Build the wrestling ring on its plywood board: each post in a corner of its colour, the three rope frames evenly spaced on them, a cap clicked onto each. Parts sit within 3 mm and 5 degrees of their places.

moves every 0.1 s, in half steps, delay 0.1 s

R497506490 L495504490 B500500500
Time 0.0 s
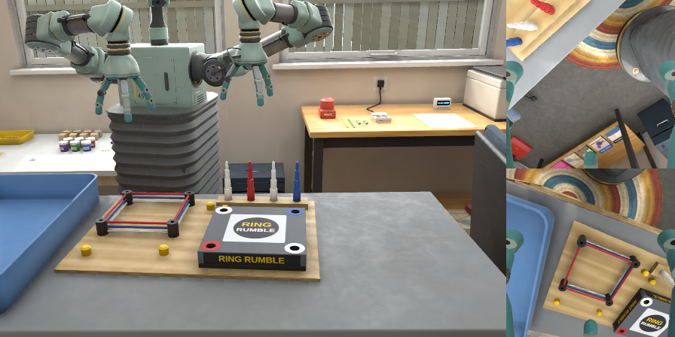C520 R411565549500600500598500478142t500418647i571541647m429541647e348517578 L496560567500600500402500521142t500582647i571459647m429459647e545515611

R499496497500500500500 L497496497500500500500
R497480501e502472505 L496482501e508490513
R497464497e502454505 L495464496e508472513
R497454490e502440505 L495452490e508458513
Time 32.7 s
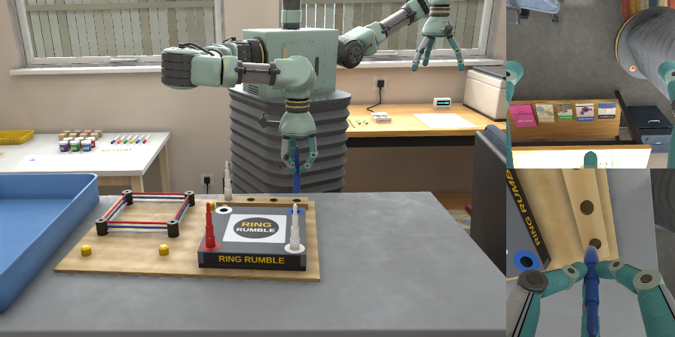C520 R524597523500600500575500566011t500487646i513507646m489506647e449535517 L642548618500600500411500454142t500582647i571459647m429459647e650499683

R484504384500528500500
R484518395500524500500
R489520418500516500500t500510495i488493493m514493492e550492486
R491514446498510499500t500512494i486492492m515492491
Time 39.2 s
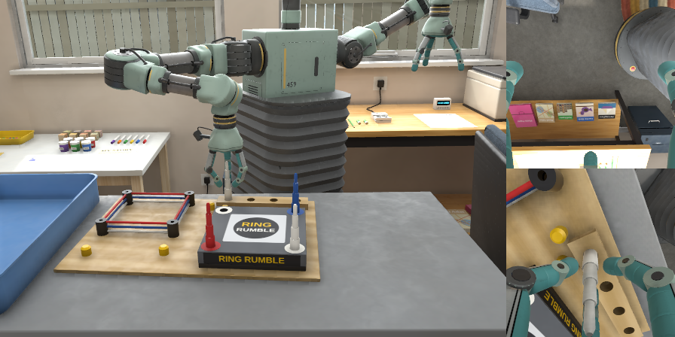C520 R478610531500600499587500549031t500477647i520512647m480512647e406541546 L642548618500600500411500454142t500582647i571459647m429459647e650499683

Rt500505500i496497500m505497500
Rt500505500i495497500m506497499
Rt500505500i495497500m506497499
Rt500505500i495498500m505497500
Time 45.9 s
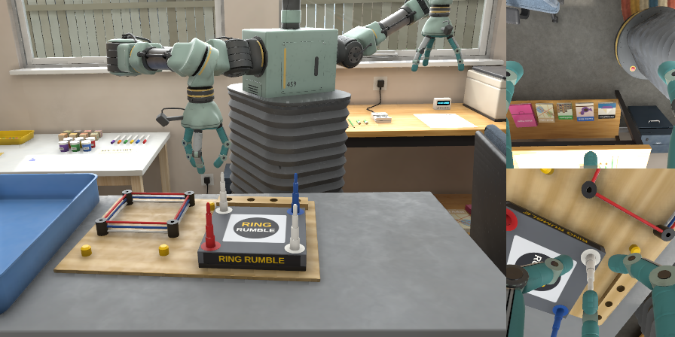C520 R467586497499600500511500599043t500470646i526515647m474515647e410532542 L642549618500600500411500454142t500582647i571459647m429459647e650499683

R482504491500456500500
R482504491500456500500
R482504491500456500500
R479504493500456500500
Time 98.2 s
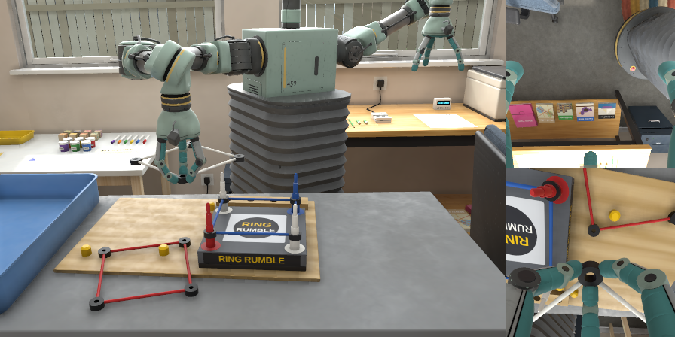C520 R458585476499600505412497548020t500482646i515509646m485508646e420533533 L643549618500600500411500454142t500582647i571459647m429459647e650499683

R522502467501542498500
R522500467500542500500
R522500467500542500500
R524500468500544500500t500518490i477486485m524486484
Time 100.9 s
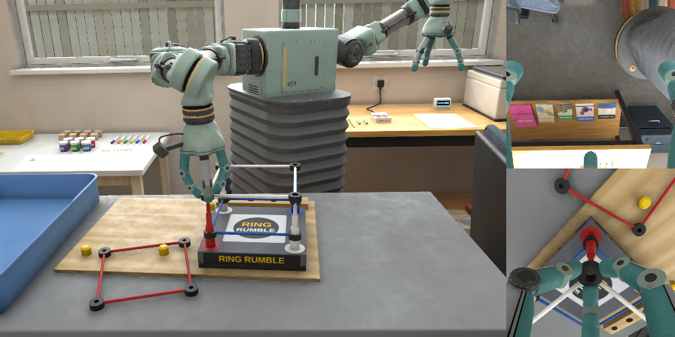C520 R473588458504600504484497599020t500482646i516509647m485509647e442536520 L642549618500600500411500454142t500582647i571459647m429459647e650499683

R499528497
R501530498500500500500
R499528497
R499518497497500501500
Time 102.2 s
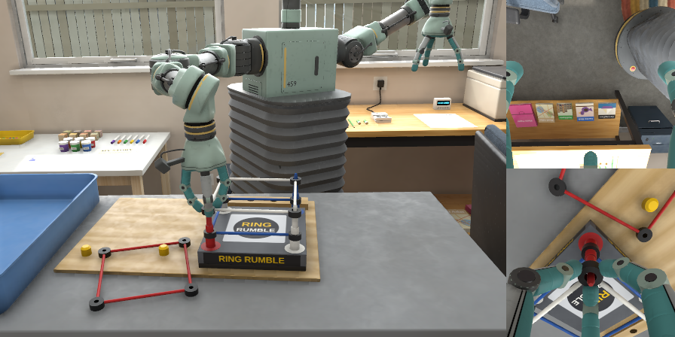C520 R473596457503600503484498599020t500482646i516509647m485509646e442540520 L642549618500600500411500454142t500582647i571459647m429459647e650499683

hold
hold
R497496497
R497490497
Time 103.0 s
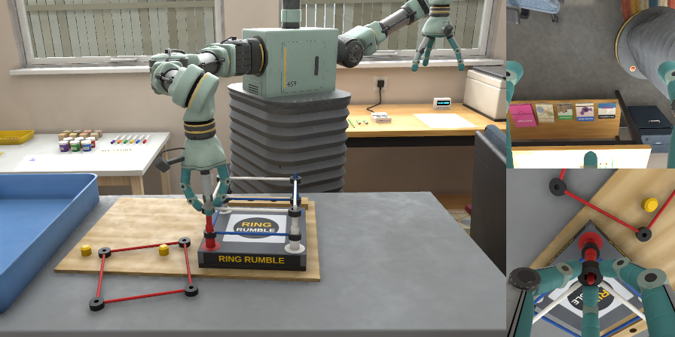C520 R473594457503600503484498599020t500481646i516509647m485509647e442539520 L642549618500600500411500454142t500582647i571459647m429459647e650499683

hold
R499502497
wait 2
R499506497
R499510497503498499500
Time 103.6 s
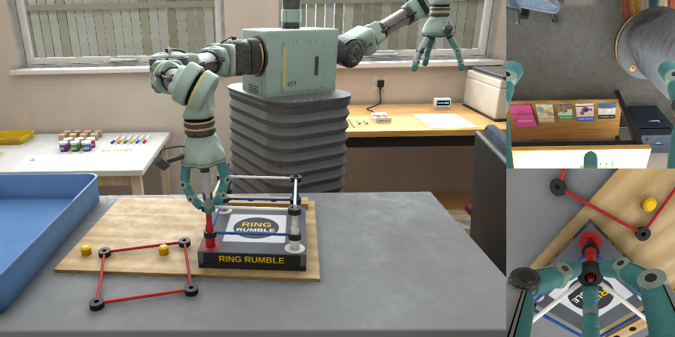C520 R473593457503600503484498599020t500482646i516509647m485509647e442539520 L642549618500600500411500454142t500582647i571459647m429459647e650499683

R499512497
R499514497
R497514497
R497512497
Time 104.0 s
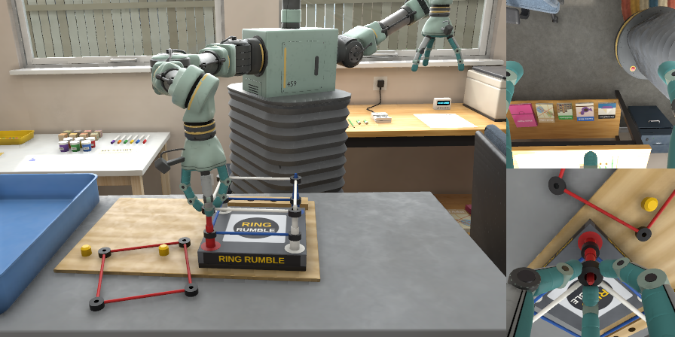C520 R473595457504600504483497599020t500482646i516509647m485509647e442540519 L642549618500600500411500454142t500582647i571459647m429459647e650499683

R497508497
hold
hold
hold
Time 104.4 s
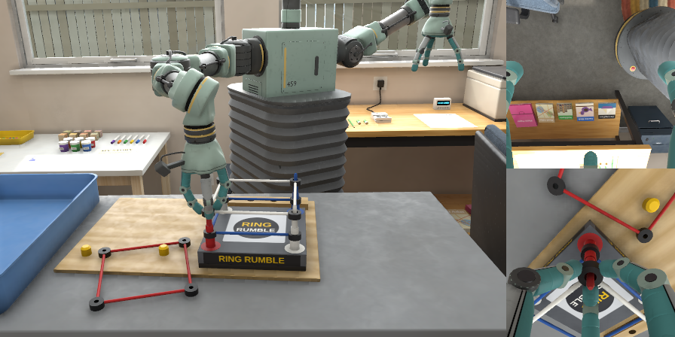C520 R473596457504600504483497599020t500482646i516509647m485509647e442540519 L642549618500600500411500454142t500582647i571459647m429459647e650499683

R499510497
R499516497
R499522497
R498522495
R499522496
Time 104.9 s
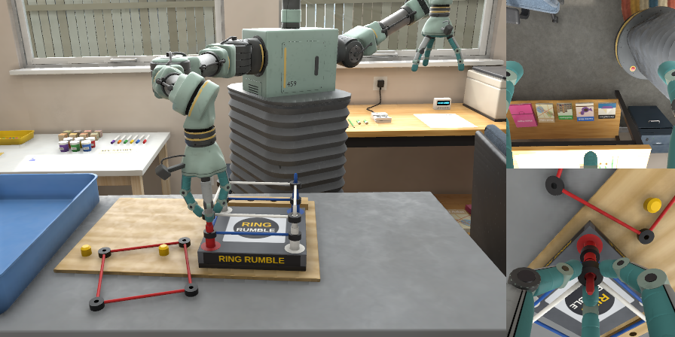C520 R473599458503600504483497599020t500482646i516509647m485509647e443542519 L642549618500600500411500454142t500582647i571459647m429459647e650499683

R499520497t499512495i487492493m516491491
R499514497t500504498i495497498m506497497
Rt500499500i501500500m499500500
Rt500498500i502501500m498501500
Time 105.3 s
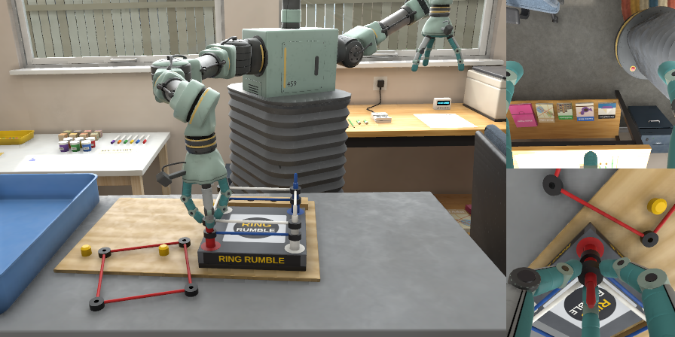C520 R473601457504600504484497599022t500481646i516510647m484509647e443543519 L642549618500600500411500454142t500582647i571459647m429459647e650499683

Rt500497500i503502500m497501500
Rt500496500i503502500m497502500
Rt500495500i504502500m495503500
Rt500497500m496502500
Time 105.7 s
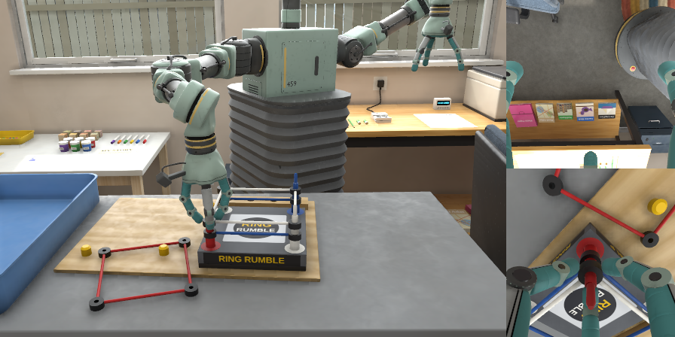C520 R473601457504600504484497599031t500476647i520512647m480511647e443543519 L642549618500600500411500454142t500582647i571459647m429459647e650499683

hold
hold
R499500497t500497500i503501500m498502500
R497482497
R495458496
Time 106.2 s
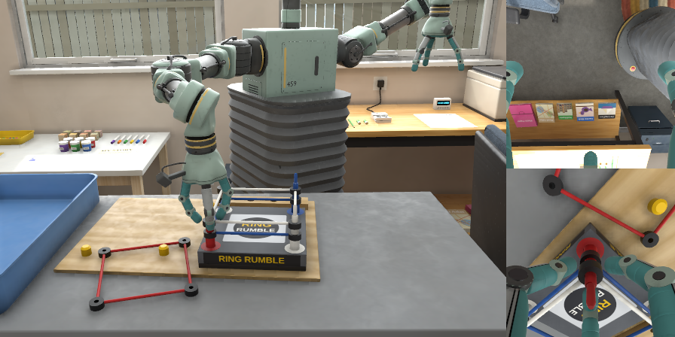C520 R473601457504600504483497599036t500474647i522513647m478513647e443543519 L642549618500600500411500454142t500582647i571459647m429459647e650499683

R485434499
R474426501500504500500t500498500i502501500m498501500
R463448504499516502500
R456482504501530503500
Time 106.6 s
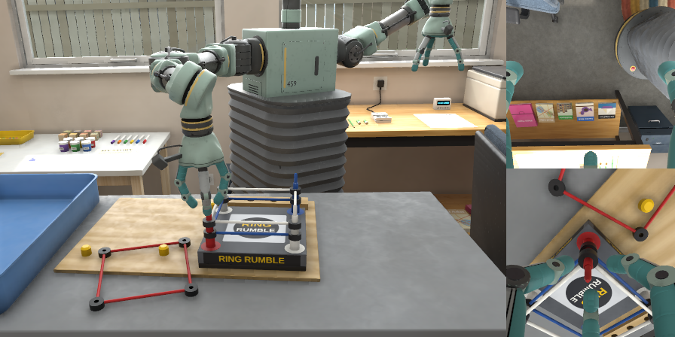C520 R471591458504600503484497599041t500472647i525514647m476514647e441538520 L643549618500600500411500454142t500582647i571459647m429459647e650499683

R447512505501540503500
R437528505501544503500
R430534507501544503500
R427534508503542503500
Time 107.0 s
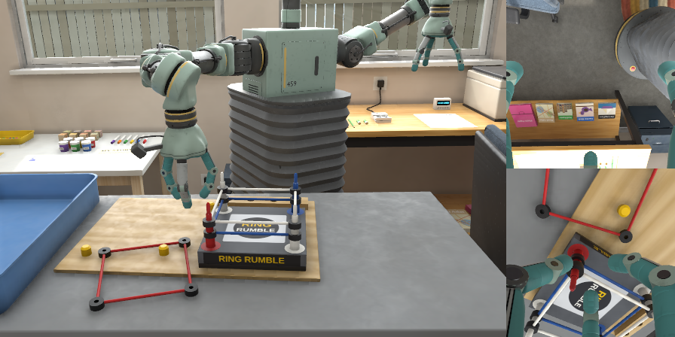C520 R462590459503600503506497600044t500470647i526514647m475515647e436537523 L642549618500600500411500454142t500582647i571459647m429459647e650499683

R427532508501542503500
R428534506501542503500
R428534506501542503500
R428536506501542503500
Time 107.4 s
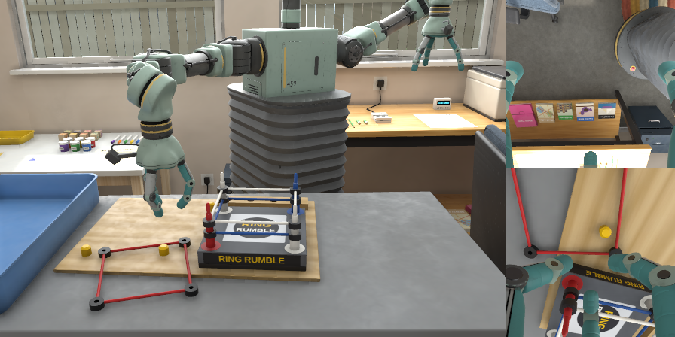C520 R449595461501600503533497594044t500470647i526514647m475515647e429540526 L642548618500600500411500454142t500582647i571459647m429459647e650499683

R426534506501542503500
R426534506501542503500
R426534506501542503500
R427534504501542503500
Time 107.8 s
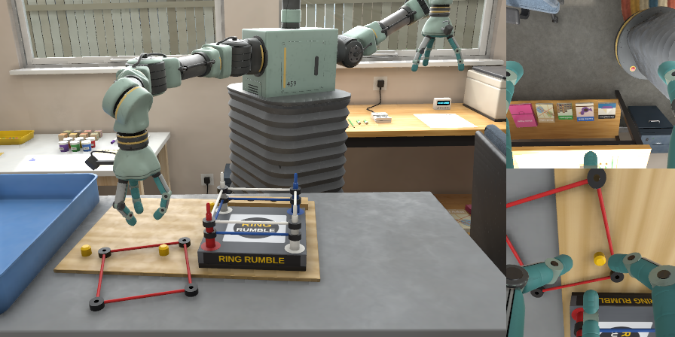C520 R436601463500600503557497582044t500470647i526514647m475515647e425543529 L642548618500600500411500454142t500582647i571459647m429459647e650499683

R425534503501542503500
R427534504501542503500
R429534503501540503500
R434530500501536503500
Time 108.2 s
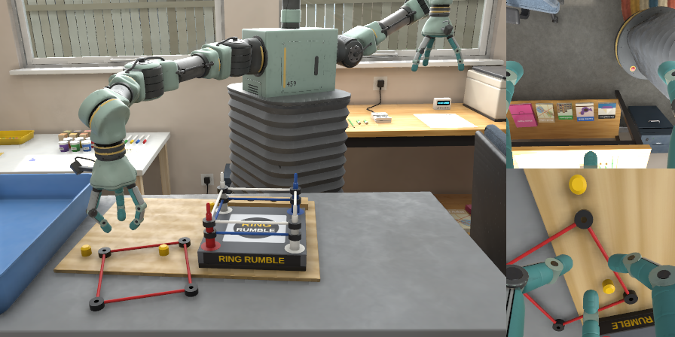C520 R423607465500600504577498564044t500470647i526514647m475515647e423546530 L642548618500600500411500454142t500582647i571459647m429459647e650499683

R448524497502528501500
R462520495502520501500
R475512491502512501500
hold
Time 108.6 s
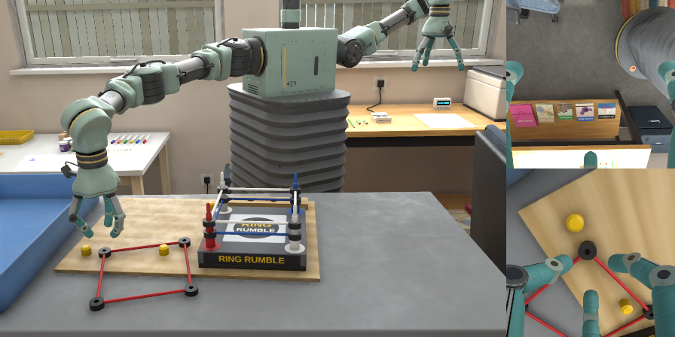C520 R414611467499600505588498548044t500470647i526514647m475515647e424548530 L642548618500600500411500454142t500582647i571459647m429459647e650499683

hold
R493504489
hold
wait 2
R493522489
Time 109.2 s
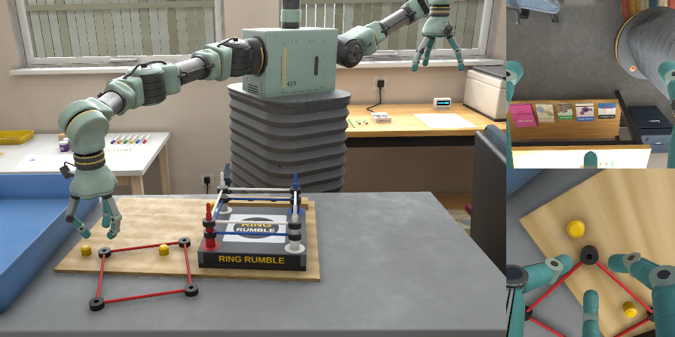C520 R413611467499600505589499546044t500470647i526514647m475515647e425548530 L642548618500600500411500454142t500582647i571459647m429459647e650499683

R494540487
R494556487501502498500
R492560487
R490554486498502499500
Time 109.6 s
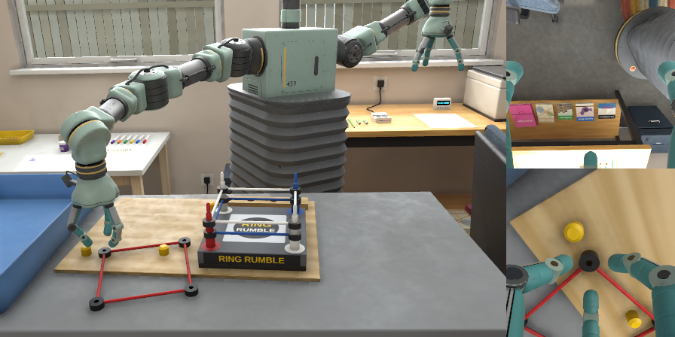C520 R413618467499600505589499545044t500470647i526514647m475515647e426551529 L642549618500600500411500454142t500582647i571459647m429459647e650499683

R488544485
R488526487
R488514487
hold
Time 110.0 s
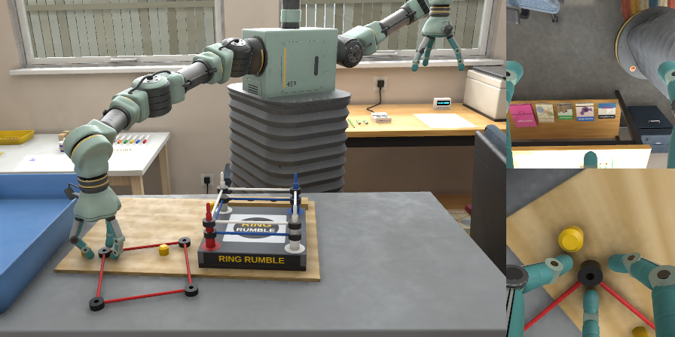C520 R413624467499600504589499545044t500470647i526514647m475515647e428555528 L642548618500600500411500454142t500582647i571459647m429459647e650499683

Rt500504500i495498500m504497500
Rt500505500i495497500m505497500
Rt500505500i495497500
Rt500505500i494497499m506497499
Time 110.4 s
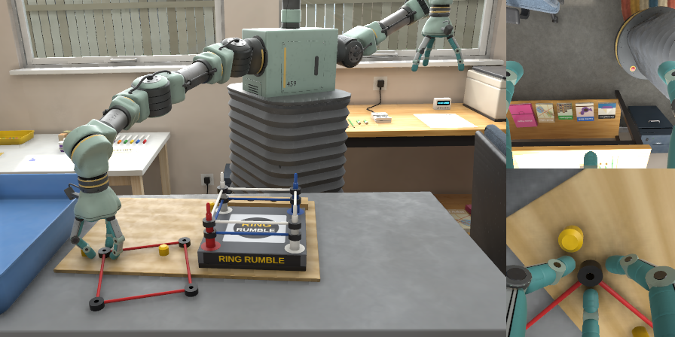C520 R413624467499600504589499545037t500474647i522513647m476514647e428555529 L643549618500600500411500454142t500582647i571459647m429459647e650499683

Rt500505500i494497499m506497499
Rt500505500m505497500
Rt500505500i496498500m505497500
Rt500505500i496498500m504497500
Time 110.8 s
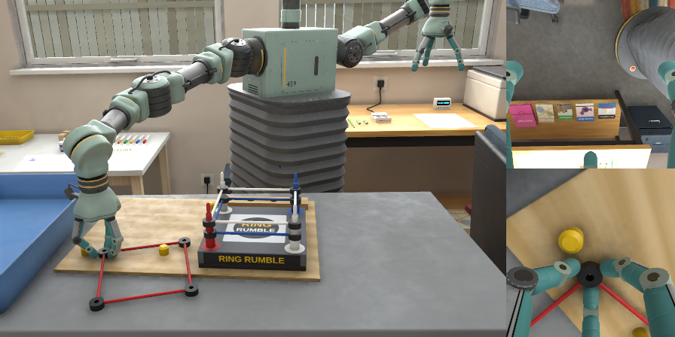C520 R413624467499600504589499545025t500479647i517510646m481511647e428555529 L642548618500600500411500454142t500582647i571459647m429459647e650499683

Rt500500499i501500500m505497500
Rt500505498i495496497m506496497
Rt500513494i485490491m516490491
Rt500520490i476486485m523487485
Rt500516493i481489489m518489489
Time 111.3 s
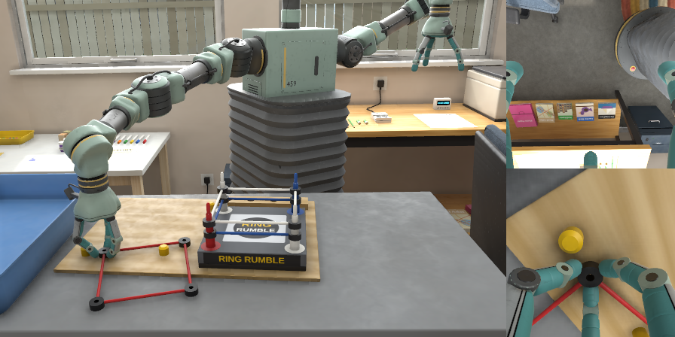C520 R413624467499600504589499545020t500482646i515509646m484509646e428555529 L642548618500600500411500454142t500582647i571459647m429459647e650499683

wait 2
R492482487
R494456487499500497500
R493424489498500495500
R495402490496498494500
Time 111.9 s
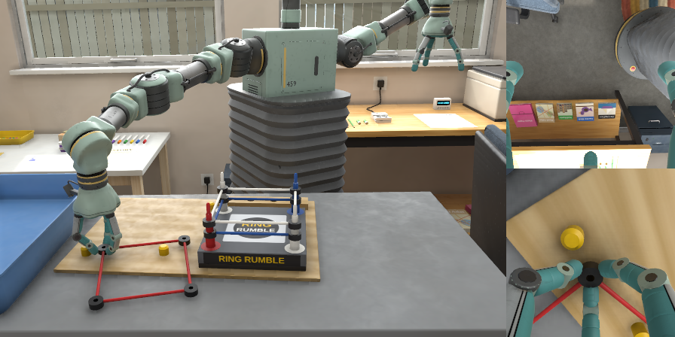C520 R413619467499600503589499545020t500482646i515509646m484509646e424551530 L642549618500600500411500454142t500582647i571459647m429459647e650499683

R494386492496500494500
R496380494494500494500t500517491i479488487m521488487
R506384500494502494500t500519490i477486485m523487485
R524394511494502494500t500521489i475485483m525485483
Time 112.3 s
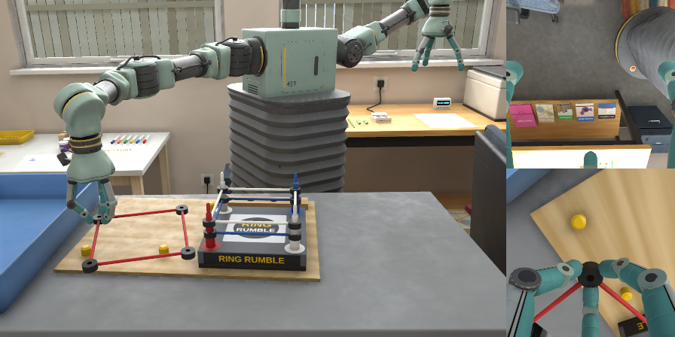C520 R413601467502600500589498545020t500482646i515509646m484509646e419543533 L642548618500600500411500454142t500582647i571459647m429459647e650499683

R558426529497506497500
R585460547499512497500
R603488557501514498500
R608498559501514498500
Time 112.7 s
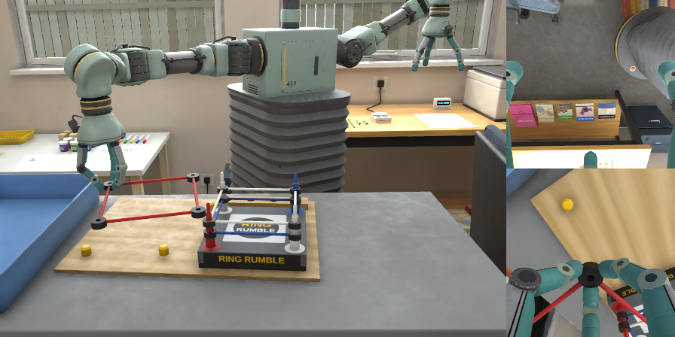C520 R422585472504600497591498541020t500482646i515509646m484509646e411538541 L642548618500600500411500454142t500582647i571459647m429459647e650499683

R611500558501514498500
R613500559501514498500
R613500559501514496500
R613500559501514496500
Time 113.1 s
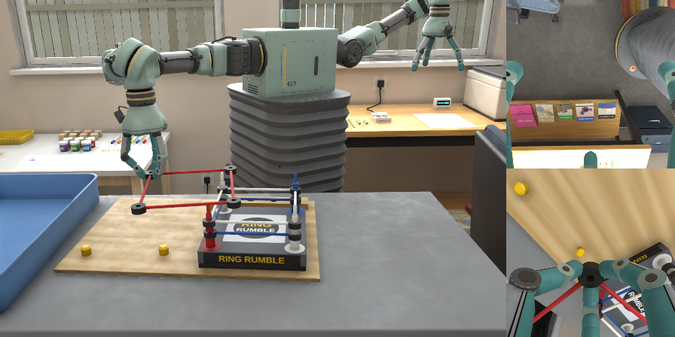C520 R442584483503600496595498532020t500482646i515509646m484509646e406539546 L642549618500600500411500454142t500582647i571459647m429459647e650499683

R611500558501516496500
R609500558501516498500
R603502556503514499500
R592504552503514499500
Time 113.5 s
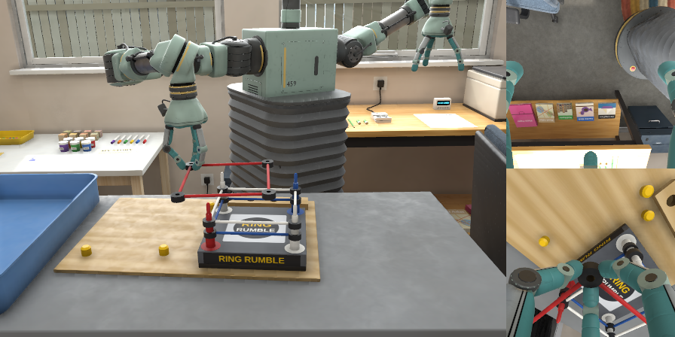C520 R463583493503600496597498523020t500482646i515509646m484509646e408539544 L642549618500600500411500454142t500582647i571459647m429459647e650499683

R566516536
R537528522e531500466
R514526509
hold
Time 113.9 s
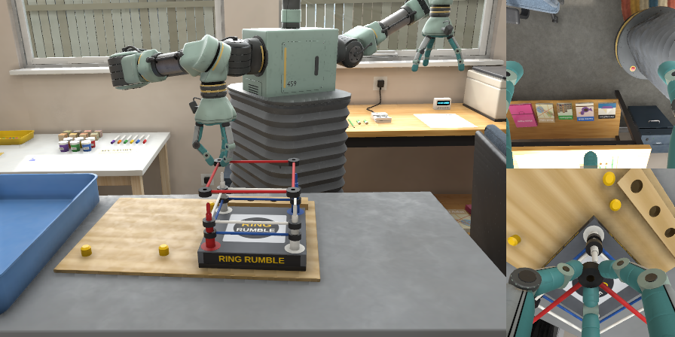C520 R476585501503600496599498517020t500482646i515509646m484509646e412541540 L643549618499600500411500454142t500582647i571459647m429459647e650499683

hold
hold
hold
hold
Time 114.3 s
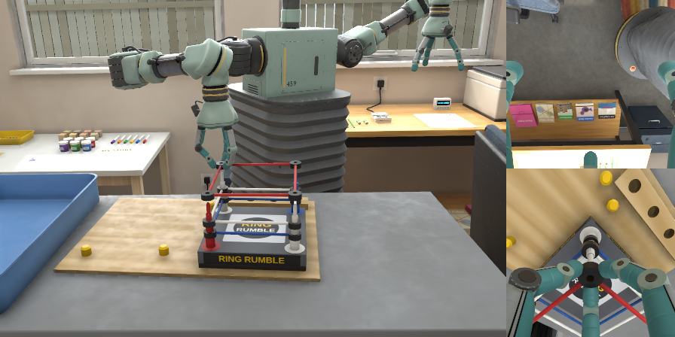C520 R477586501503600496599497517020t500482646i515509646m484509646e412540540 L642548618500600500411500454142t500582647i571459647m429459647e650499683

hold
R498504499
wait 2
R497510501496500501500m526486483
R497514501494500500500
R497520501
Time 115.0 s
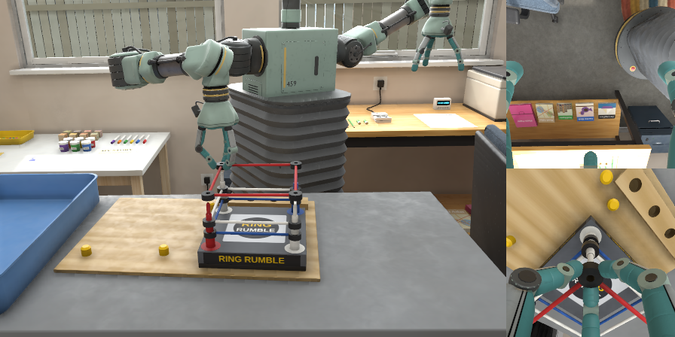C520 R477587501503600495599498517020t500482646i515509646m484510646e412540540 L642549618500600500411500454142t500582647i571459647m429459647e650499683

R497520501498500499500
R498520499
R498516499501500503500
R498512499
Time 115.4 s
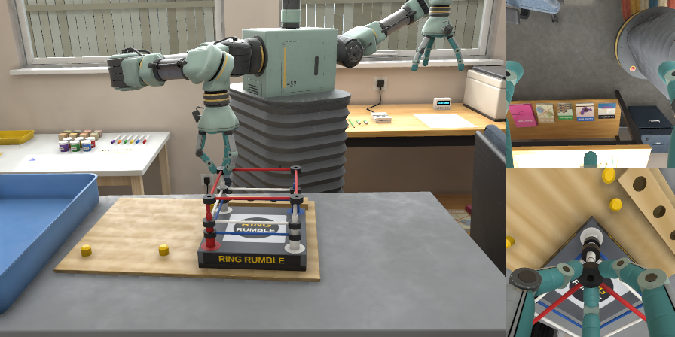C520 R477590501503600493599498517020t500482646i515509646m485510646e411541541 L642549618500600500411500454142t500582647i571459647m429459647e650499683

R498510499504500501500
hold
R498506499502500501500
hold
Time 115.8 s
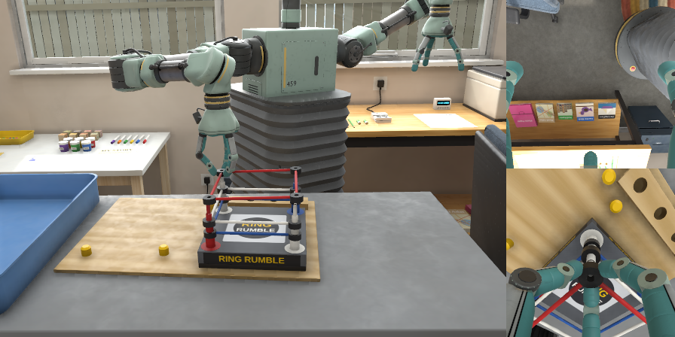C520 R477591501502600495599499516020t500482646i515509646m485510646e412542540 L642549618500600500411500454142t500582647i571459647m429459647e650499683

hold
R498494499
R497486501
R498480499499500497500
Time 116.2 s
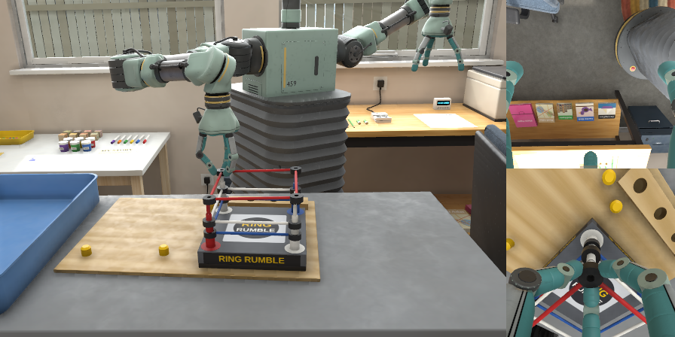C520 R477590501501600495599500516020t500482646i515509646m485510646e412542540 L642549618500600500411500454142t500582647i571459647m429459647e650499683

R498482499
R498488499
hold
hold
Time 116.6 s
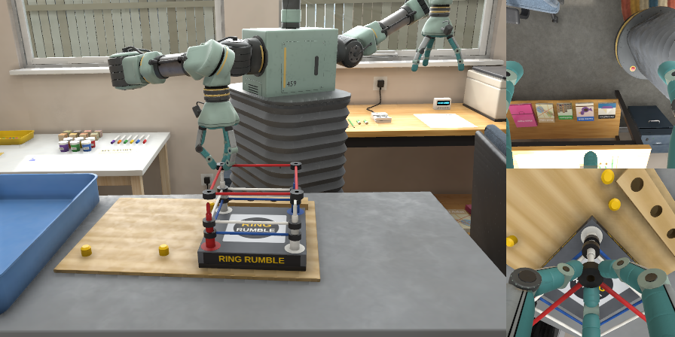C520 R477587501502600494599499516020t500482646i515509646m485510646e412541540 L642549618500600500411500454142t500582647i571459647m429459647e650499683

hold
R498510499499502497500
R497516501499504497500t501520489m525484483
R496520501
R496520501
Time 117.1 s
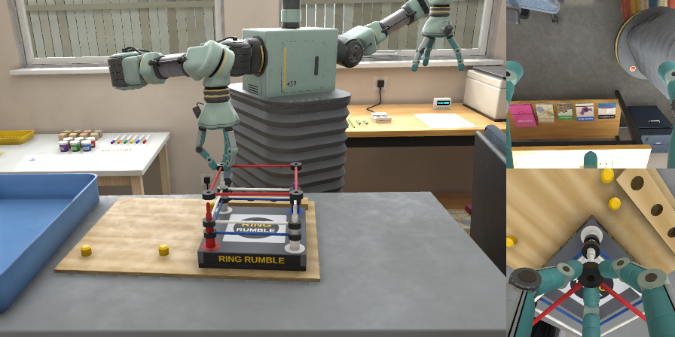C520 R477588501503600494599498515020t500482646i515509646m485510646e412541540 L642549618500600500411500454142t500582647i571459647m429459647e650499683

R498518499502500501500
R498516499
R498512499502500501500
R498510499502500501500
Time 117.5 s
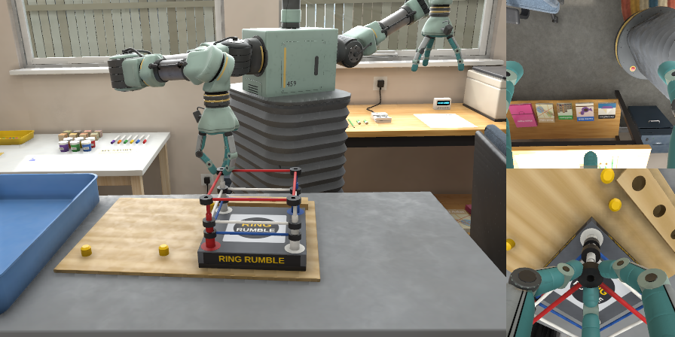C520 R477591501502600494599499514020t500482646i515509646m484509646e412542540 L642549618500600500411500454142t500582647i571459647m429459647e650499683

hold
hold
hold
R498496499
R498486499
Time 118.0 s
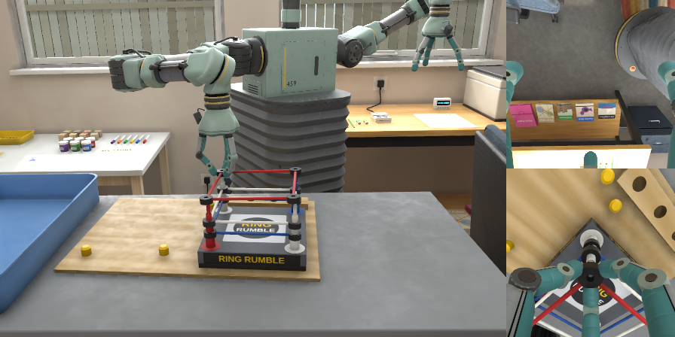C520 R477591501502600495599499514020t500482646i515509646m484509646e412542540 L642549618500600500411500454142t500582647i571459647m429459647e650499683

R498480499
R498480499498500499500
hold
hold
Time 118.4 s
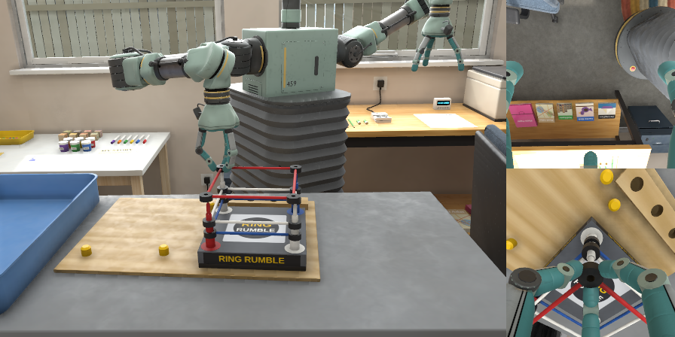C520 R477587501502600494599499514020t500482646i515509646m484509646e412541540 L642549618500600500411500454142t500582647i571459647m429459647e650499683

hold
hold
R498508499499498497500
R498512499499496496500
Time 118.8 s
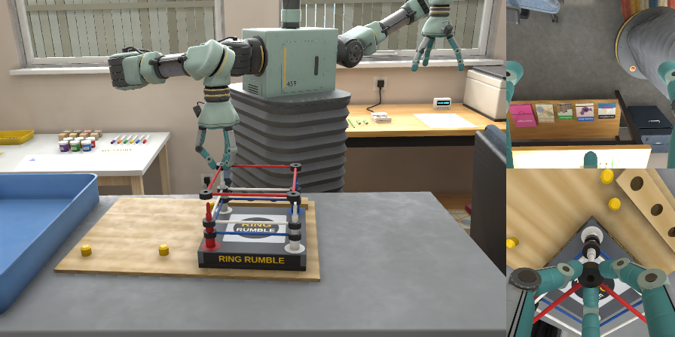C520 R477587501502600494599499514020t500482646i515509646m484509646e412541540 L642549618500600500411500454142t500582647i571459647m429459647e650499683

R497518501
R497522501
R498520499
R498516499502500501500
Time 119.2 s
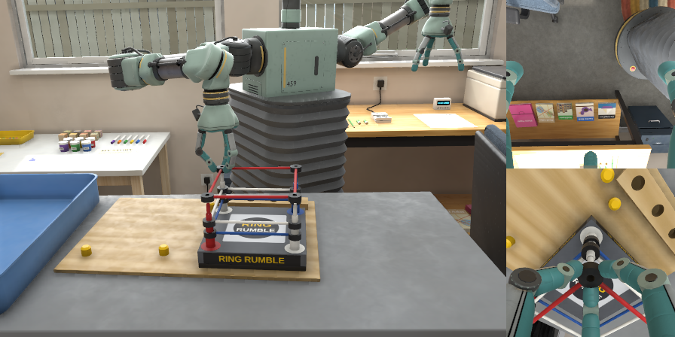C520 R477589501503600494599498516020t500482646i515509646m484509646e411541541 L642549618500600500411500454142t500582647i571459647m429459647e650499683

R498512499
R498510499501500503500
hold
hold
